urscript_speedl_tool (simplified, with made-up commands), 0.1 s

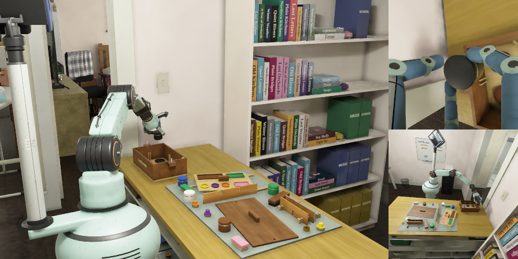R -200 607 2080, 27 69 68, -25 73 -64, 41, tips 0 -22 143, 29 11 145, -29 12 145. Base. Camera 1586, 0 28 96, 100 1 0

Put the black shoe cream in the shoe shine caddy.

speedl(in_tool([0.000, 0.000, 0.000, 0.00, 0.00, 0.00]), a=5)
rq_move(209)
set_thumb([0.000, 0.000, 0.000])
set_index([0.000, 0.000, 0.000])
set_middle([0.000, 0.000, 0.000])
set_base([-0.019, 0.000, 0.01])
